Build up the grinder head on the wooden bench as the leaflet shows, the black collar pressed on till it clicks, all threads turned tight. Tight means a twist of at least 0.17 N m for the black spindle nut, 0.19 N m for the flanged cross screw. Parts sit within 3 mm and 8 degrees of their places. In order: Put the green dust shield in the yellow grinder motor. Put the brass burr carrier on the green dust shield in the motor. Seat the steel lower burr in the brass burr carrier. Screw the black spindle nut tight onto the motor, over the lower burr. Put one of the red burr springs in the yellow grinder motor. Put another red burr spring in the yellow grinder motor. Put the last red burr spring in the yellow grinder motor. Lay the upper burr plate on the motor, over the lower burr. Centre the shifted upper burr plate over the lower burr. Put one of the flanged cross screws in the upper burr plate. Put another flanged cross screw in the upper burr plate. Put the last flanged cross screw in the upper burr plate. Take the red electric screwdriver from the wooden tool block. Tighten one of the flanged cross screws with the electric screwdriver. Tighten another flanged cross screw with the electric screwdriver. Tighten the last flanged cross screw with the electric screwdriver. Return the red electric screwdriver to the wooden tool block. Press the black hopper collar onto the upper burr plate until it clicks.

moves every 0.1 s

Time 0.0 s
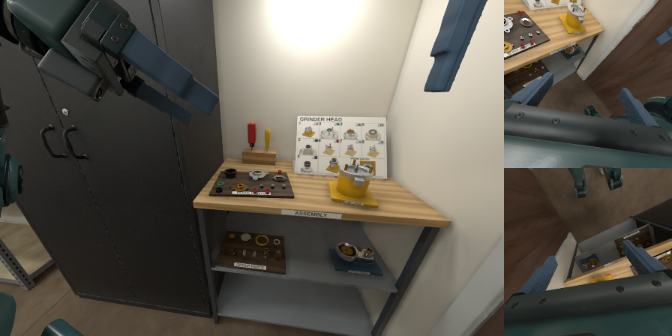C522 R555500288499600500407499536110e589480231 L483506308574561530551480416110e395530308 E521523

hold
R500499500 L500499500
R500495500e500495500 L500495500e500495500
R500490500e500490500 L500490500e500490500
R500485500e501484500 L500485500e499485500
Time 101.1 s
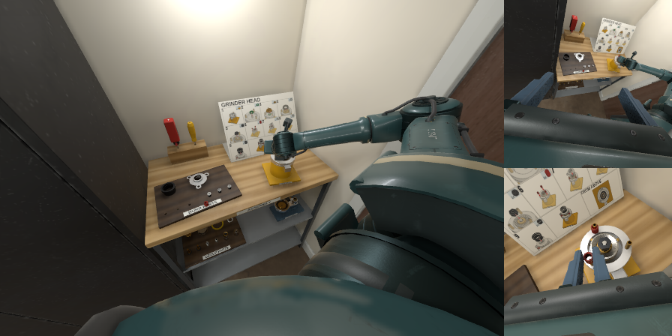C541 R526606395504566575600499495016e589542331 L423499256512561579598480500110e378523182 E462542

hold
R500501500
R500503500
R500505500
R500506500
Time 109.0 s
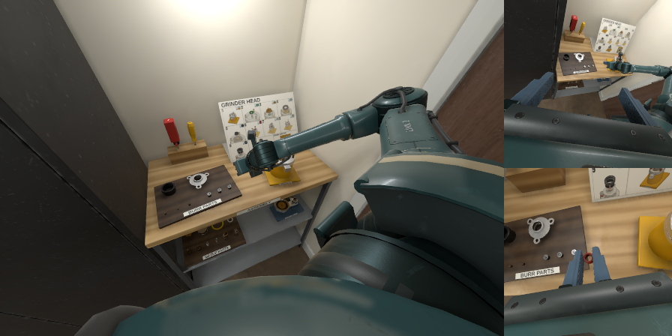C541 R494611373467575557587500549016e581540337 L423500256512560579598480500110e378523181 E462542

R551489527500504499500
R551490527500504499500
R551491527500503500500
R552492526500503500500
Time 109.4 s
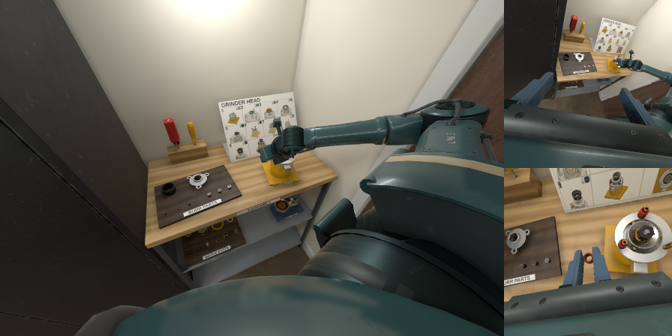C541 R515606384471576558589500545016e597542324 L423500256512560579598480500110e378523181 E462542

R552494526500504500500
R551496526501504500500
R546499523501504500500e514507479
R539501519500503499500e509508486
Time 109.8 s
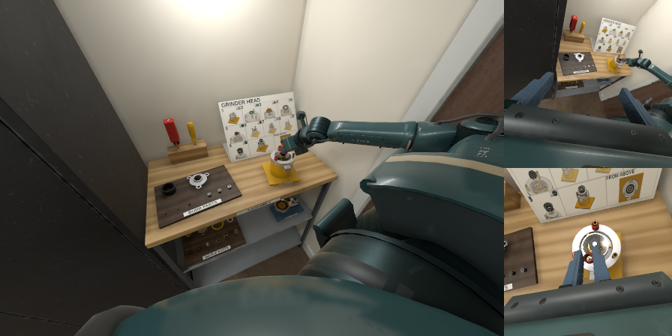C541 R536604395474575561592500540016e605545314 L423500256512560579598480500110e378523181 E462542

R527504514500503499500e505503493
R517507509e502501497
R507505504500501500500
R502502501
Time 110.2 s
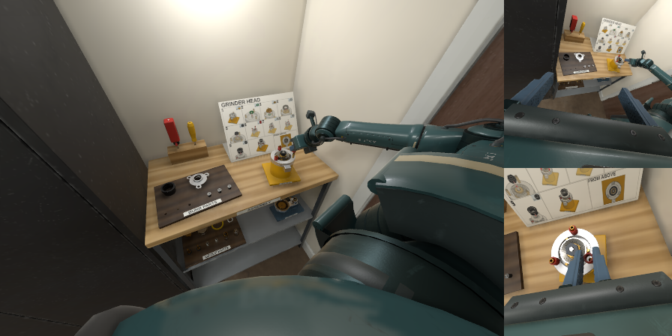C541 R544606399476575561593500537016e607546312 L423499256512561579598480500110e378523181 E462542

hold
hold
R500501500
R500503500
R500505500
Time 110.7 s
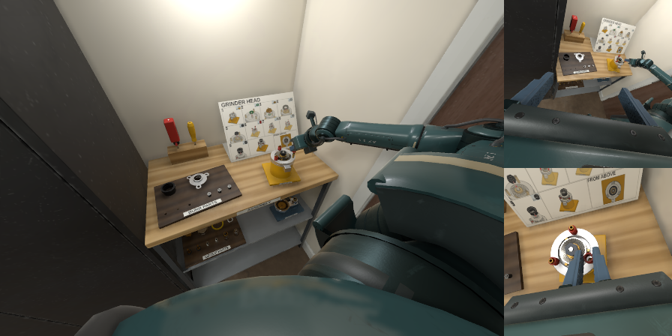C541 R544607399476575561593500537016e607546312 L423499256512561579598480500110e378523181 E462542

R500506500
R500506500
R500505500
R500505500
